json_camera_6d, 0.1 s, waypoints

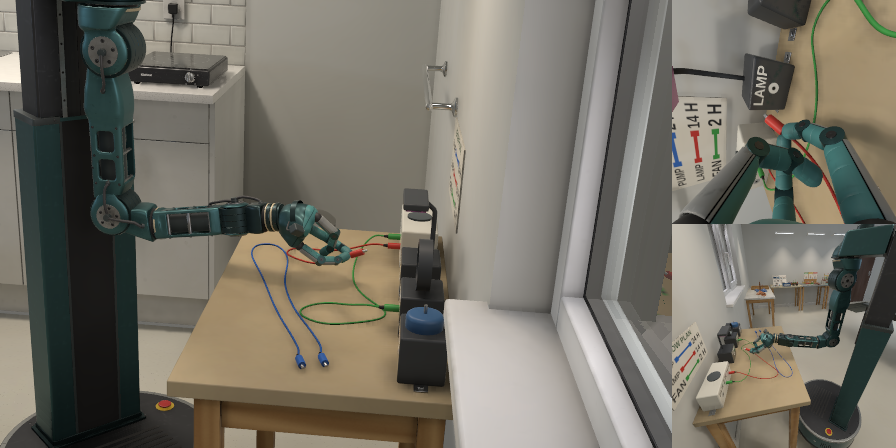R 22 60 1822, 85 51 10, -47 66 58, 16, tips 0 29 105, 6 3 148, -11 6 152. Base. Camera 1487, 5 -94 -33
{"arm": {"position": [0.022, 0.060, 1.822], "rotation": [-0.231, 0.547, -0.805, -0.466, 0.664, 0.585], "gripper": 0.016, "thumb": [0.000, 0.029, 0.105], "index": [0.006, 0.003, 0.148], "middle": [-0.011, 0.006, 0.152]}, "base": [0.000, 0.000, 0.000]}

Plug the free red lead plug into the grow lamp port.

{"arm": {"position": [0.031, 0.063, 1.814], "rotation": [-0.183, 0.568, -0.802, -0.483, 0.659, 0.577], "gripper": 0.001, "thumb": [0.000, 0.029, 0.106], "index": [-0.003, -0.003, 0.140], "middle": [-0.004, 0.002, 0.148]}, "base": [0.000, 0.000, 0.001]}
